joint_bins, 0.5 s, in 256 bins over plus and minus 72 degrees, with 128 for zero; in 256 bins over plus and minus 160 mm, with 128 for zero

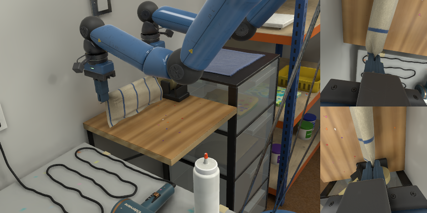R joints -24 33 73 0 -107 -63, 578 7 122, -1 0 -100, 100 -5 -1, 6. L joints 4 28 83 0 -110 -98, 592 255 122, 0 1 -100, -100 6 0, 3. Torso joints 711. Base. Camera -195 931 579, 57 -69 -44, -79 -60 -7

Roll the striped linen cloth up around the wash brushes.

123 115 132 126 136 132 20 129 113 134 128 137 127 0 128 128 128 128
